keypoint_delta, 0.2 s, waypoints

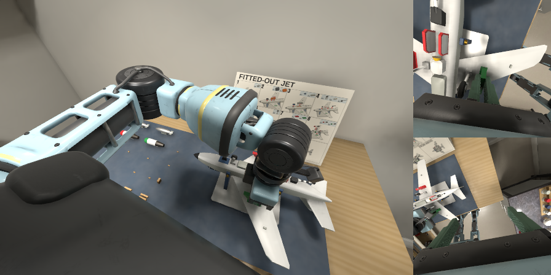R 422 136 58, 0 100 0, 88 0 -48, 110. L 127 406 172, -1 100 0, -36 0 -93, 9. Base. Head 29 46. Camera 548, 0 72 69, 100 0 0

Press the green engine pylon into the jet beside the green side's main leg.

R499499500501501500501500500 L500504500503500508497500492 B499500500 E500499
